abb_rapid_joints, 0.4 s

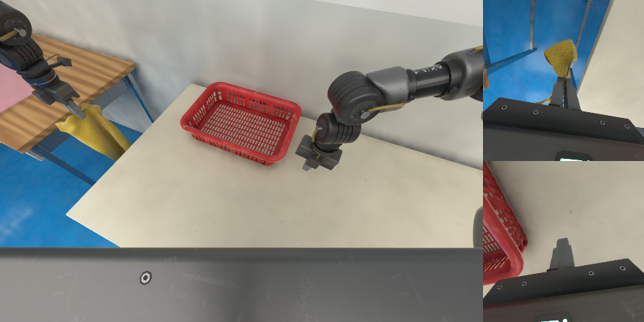R joints 98 33 -113 128 -70 -11 32, 427 -217 873, 9 1 -100, -49 -87 -6, 0. L joints 113 45 -136 62 -71 28 -98, 578 547 960, 0 0 -100, -41 -91 0, 4. Torso joints 717. Base. Head 0 58. Camera 119 1 1399, 53 0 -85, 0 -100 0
T_ROB_R: MoveAbsJ [98.1,32.7,-113.5,127.5,-70.0,-11.1,31.9], vmax, fine, tool0;
T_ROB_R: g_MoveTo 0.0;
T_ROB_L: MoveAbsJ [112.6,44.6,-135.9,62.3,-70.9,27.5,-98.5], vmax, fine, tool0;
T_ROB_L: g_MoveTo 4.0;
Set_torso [717.3];
Set_base [0.0,0.0,0.0];
Set_head [0.0,58.0];

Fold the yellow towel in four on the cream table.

T_ROB_R: MoveAbsJ [98.2,32.8,-113.5,127.6,-70.0,-11.1,31.8], vmax, fine, tool0;
T_ROB_L: MoveAbsJ [102.3,47.9,-126.9,66.5,-67.4,18.2,-94.6], vmax, fine, tool0;
T_ROB_L: g_MoveTo 0.0;
Set_torso [716.4];
